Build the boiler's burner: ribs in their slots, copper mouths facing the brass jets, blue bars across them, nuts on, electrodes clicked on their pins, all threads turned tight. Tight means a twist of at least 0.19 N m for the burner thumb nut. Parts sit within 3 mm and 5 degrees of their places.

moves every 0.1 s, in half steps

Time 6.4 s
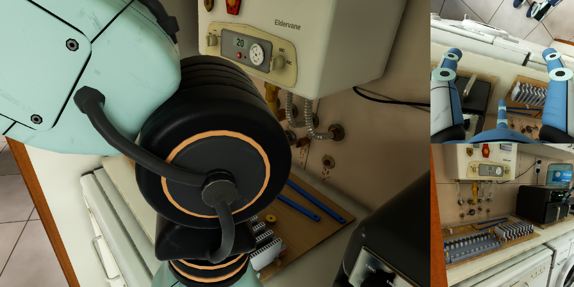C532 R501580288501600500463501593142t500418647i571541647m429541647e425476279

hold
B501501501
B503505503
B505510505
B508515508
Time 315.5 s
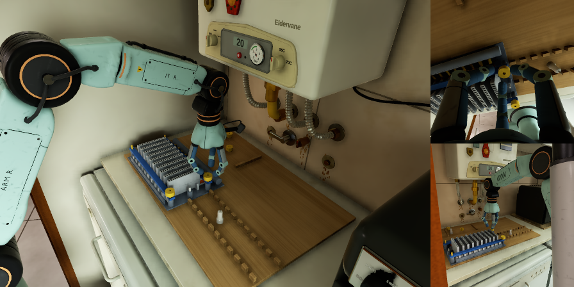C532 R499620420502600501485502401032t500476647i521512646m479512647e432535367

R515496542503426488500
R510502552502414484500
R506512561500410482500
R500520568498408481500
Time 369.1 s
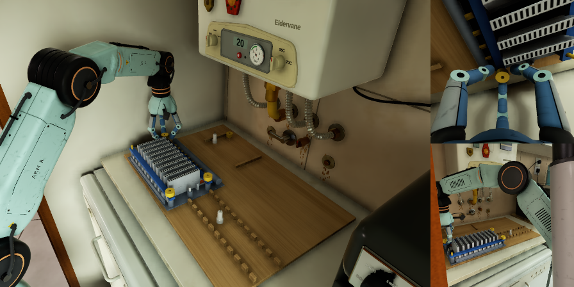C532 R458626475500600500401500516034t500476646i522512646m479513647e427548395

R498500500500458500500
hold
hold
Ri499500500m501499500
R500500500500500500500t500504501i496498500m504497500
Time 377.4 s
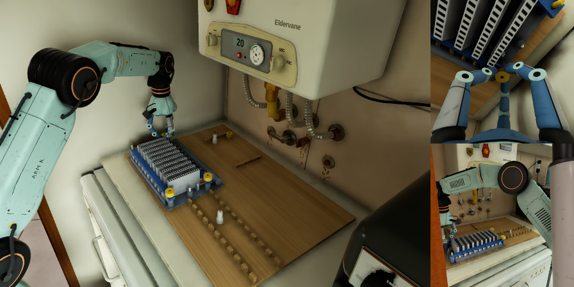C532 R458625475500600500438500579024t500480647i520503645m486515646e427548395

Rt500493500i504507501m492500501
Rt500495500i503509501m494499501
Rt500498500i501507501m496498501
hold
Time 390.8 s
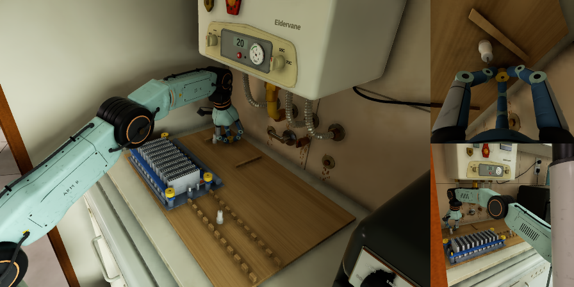C532 R516634486521596520572471563020t500483646i515509646m484509646e449577405

R474472461516520502500
R457464447519520505500
R443466444517514506500
R430468449507496504500
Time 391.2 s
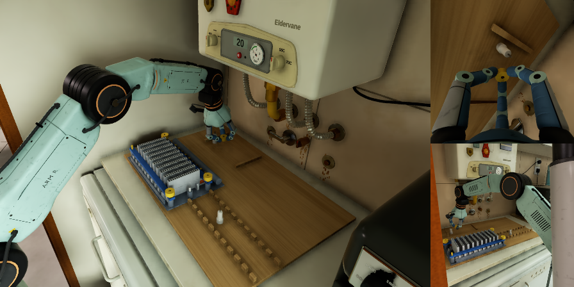C532 R509628478523593529579465550020t500483646i515509646m484509646e441553390

R419472458496476499500
R411472469486458497500
R405472476481444495500
R402474479481438495500
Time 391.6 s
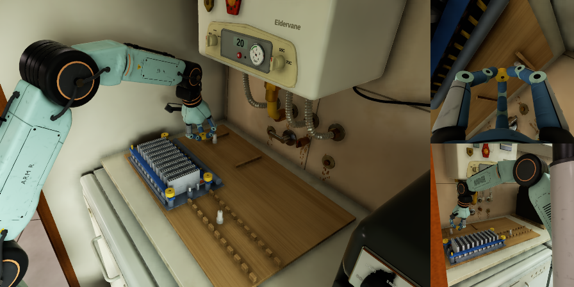C532 R492622469518594530566466567020t500483646i515509646m484509646e431540381

R398474478482434498500
R398478478484434498500i483492492m517490490
R398482480486434499500
R401486485489436502500
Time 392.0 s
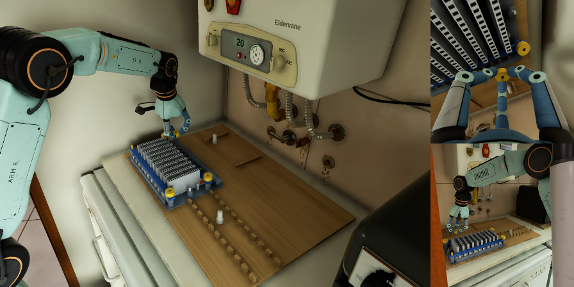C532 R469617464508597525526474593020t500483646i515509646m484509646e423534374

R401488485493434504500
R403494485497434505500
R403500483499434504500
R417506485501442502500
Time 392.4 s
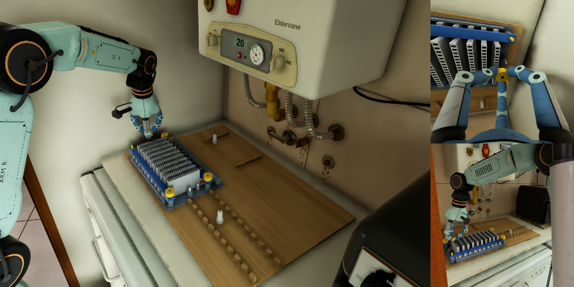C532 R445615460494597522474478594020t500483646i515509646m484509646e418530369

R433512486503452503500
R455514489503466503500
R475510494501480502500
R488506497
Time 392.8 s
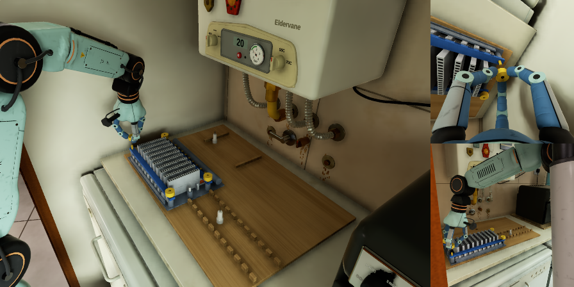C532 R435617458488597522452475584020t500483646i515509646m484509646e416529366

hold
hold
hold
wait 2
R500498500502498500500
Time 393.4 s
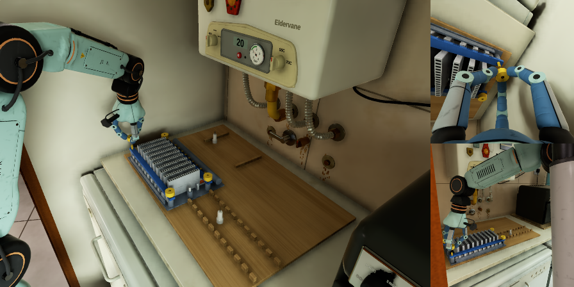C532 R434618458487597521450475583020t500483646i515509646m484509646e416529367

hold
R500500500500500500500
hold
hold
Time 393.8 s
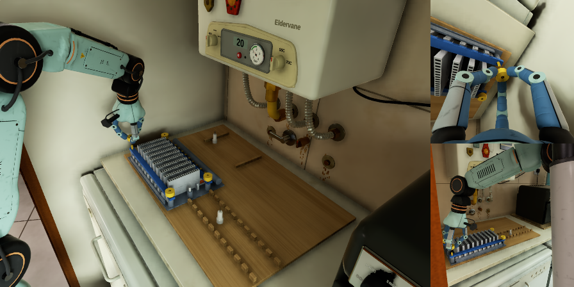C532 R434618458487597521450475583020t500483646i515509646m484509646e416529366

R498506500498500500500
R498514500494500499500
R500516500
R500512500
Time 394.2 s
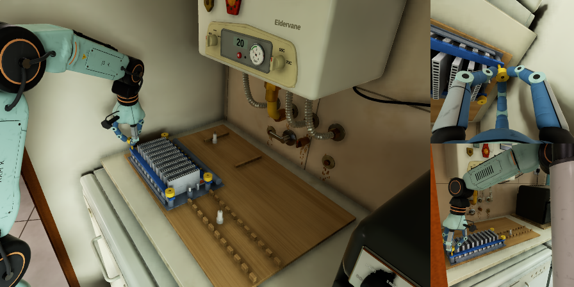C532 R434620458487597519449477583020t500483646i515509646m484509646e417530368

R500508498
R500506500
R500506500
R500508500
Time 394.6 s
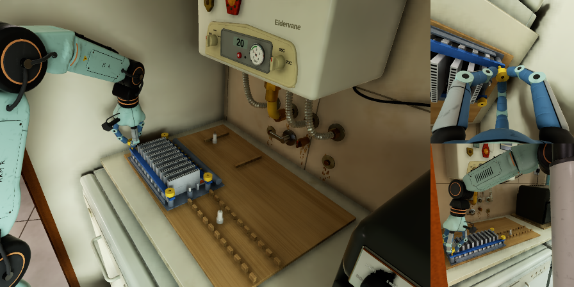C532 R434622458487597519449477583020t500483646i515509646m484509646e417530369

R500508500
R500508500
R500510500
R500510500
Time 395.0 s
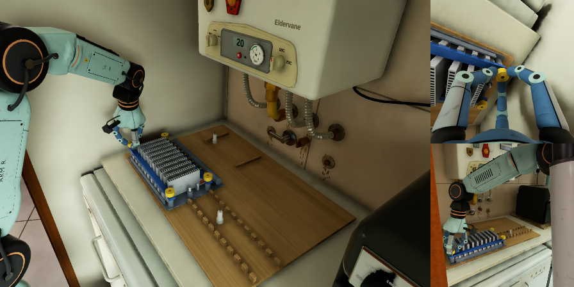C532 R434624458487597519449477583020t500483646i515509646m484509646e417530369

R500506500
hold
hold
R498502500500532500500
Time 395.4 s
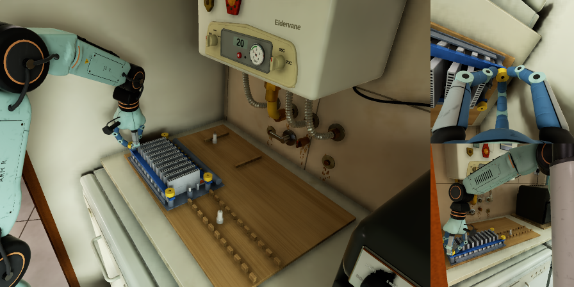C532 R434624458488597519452477585020t500483646i515509646m484509646e417530369

R498502500500564500500
R497502497500576500500
R496502499500578500500
R496502499498578500500
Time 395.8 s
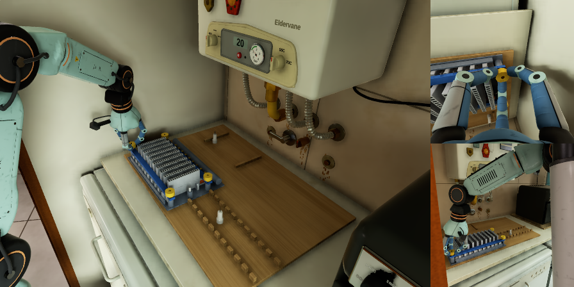C532 R433624458500597523505477597019t500483646i515509646m484509646e415528366

R496502499498574500500t500509495i487494493m513493493
R498502500500546500500t500503499i496498498m505497498
Rt500499500i501500500m499500500
Rt500498500i501501500m499500500
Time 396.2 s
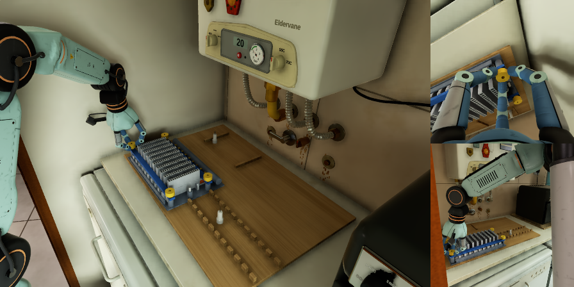C532 R433624457507597522531477592023t500482646i517510647m483510647e414528366

R500498502496500501500m499500500
R503482507472500504500
R504468509454494505500t500504501
R502474509462458503500t500501500i497498498m503498498
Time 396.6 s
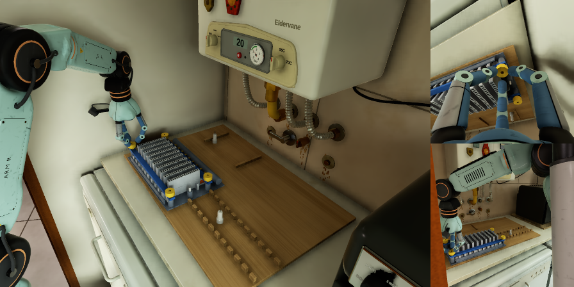C532 R434620458504600501526498596023t500483646i517510646m482510647e416531374

R499490504483418502500t500505497i490493495m511494495
R499498498495400503500t500504500i497498500m503498500
R499500498498394501500t500502502m501499502
R500500500498396501500i501500503m500500503
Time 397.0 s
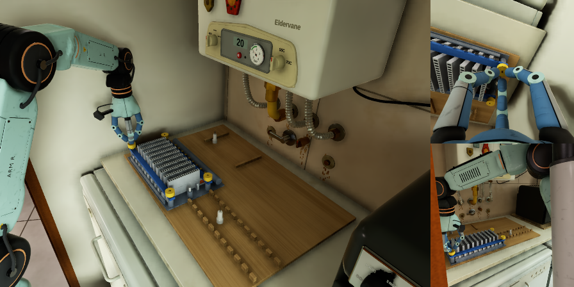C532 R433620458503600498454503589014t500486647i513508646m487507646e416533377

R500500500498396501500t500503501i498499501m502499501
R500500500497396503500t500504500i497498501m504498500
R500500500497396503500t500504498i496498498m505497498
R500500500498396501500t500509496i489494494m512493494
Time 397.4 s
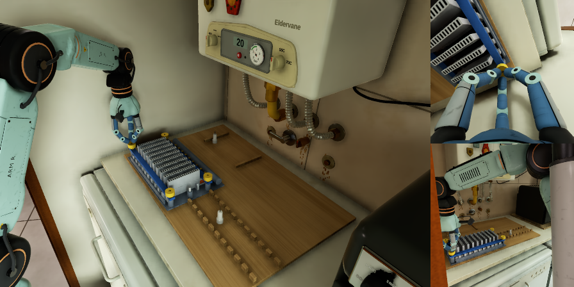C532 R433620458503600498405503531004t500490646i509505646m491505646e416533377

R500500500498396501500t500500501i499499500m501500500
R500500500498396501500t500498502
R500500500498396501500t500498501
R500500500498396501500
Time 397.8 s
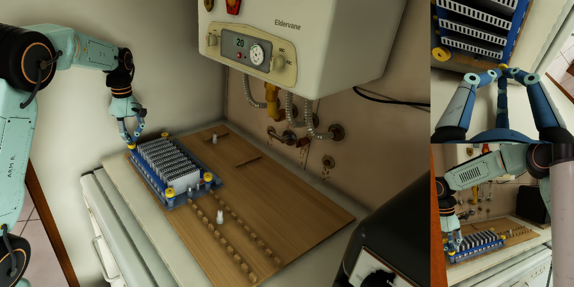C532 R433620458503600498411502455004t500490647i509505646m492505646e416533377

R500500500497396503500
R500500500497396503500
R500502500498404501500
R500512500498438500500
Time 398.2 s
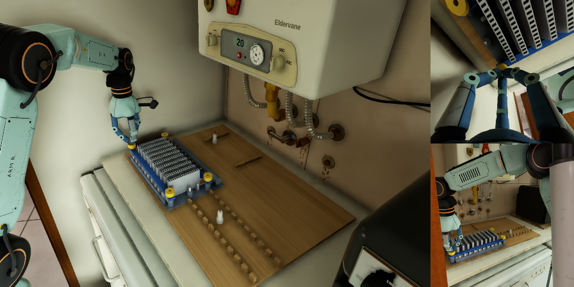C532 R433620458503600498462500407004t500490647i509505646m492505646e416533377

R500522500500486500500
R500516500502542500500
R500512498502584499500
R500512500500604498500t500499501m499499501
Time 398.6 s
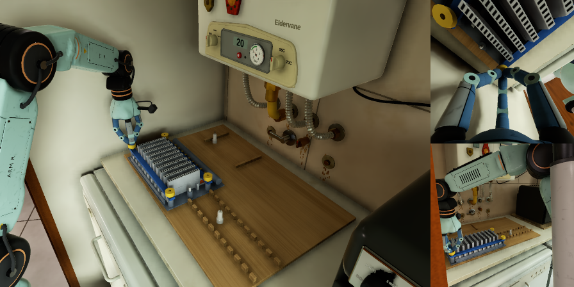C532 R433621458503600499431502427004t500490646i509504646m492506646e416533378

R500512500500608498500t500498501i500501501m498499501
R500512500500608498500
R500512500500608498500i499502501
R500512500502608499500
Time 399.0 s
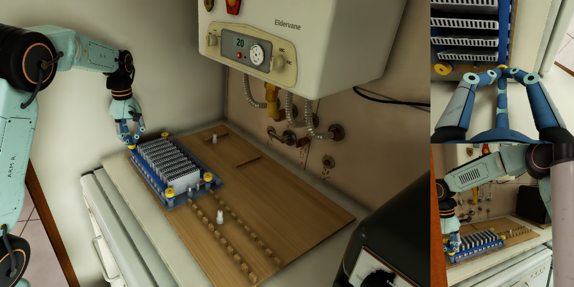C532 R433621458503600498400503498004t500490646i509504646m492505646e416533378

R500512500503608497500
R502512500500608498500i500503501m498500502
R502512500500608498500
R502512500502610499500m498500502
